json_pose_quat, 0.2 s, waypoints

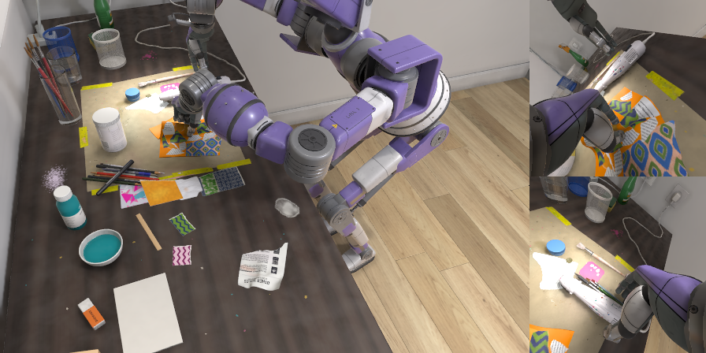R 452 -222 86, 2 30 -95, -8 -95 -31, 64, tips 15 8 124, 21 86 125, 4 86 125, -13 87 122. L 556 -62 16, 18 -1 -98, 9 100 0, 0, tips 16 -39 121, 17 -54 122, 7 -45 63, -10 -42 56. Camera 788 844 770, -32 -63 -71, -89 45 0
{"right": {"position": [0.452, -0.222, 0.086], "rotation": [0.154, -0.987, 0.044, -0.004], "gripper": 0.064, "thumb": [0.015, 0.008, 0.124], "index": [0.021, 0.086, 0.125], "middle": [0.004, 0.086, 0.125], "ring": [-0.013, 0.087, 0.122]}, "left": {"position": [0.556, -0.062, 0.016], "rotation": [0.091, 0.043, 0.995, -0.003], "gripper": 0.000, "thumb": [0.016, -0.039, 0.121], "index": [0.017, -0.054, 0.122], "middle": [0.007, -0.045, 0.063], "ring": [-0.010, -0.042, 0.056]}}

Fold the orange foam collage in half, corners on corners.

{"right": {"gripper": 0.063, "thumb": [0.015, 0.007, 0.124], "ring": [-0.012, 0.086, 0.122]}, "left": {"position": [0.556, -0.062, 0.033], "thumb": [0.020, -0.071, 0.105], "index": [0.023, -0.024, 0.105]}}
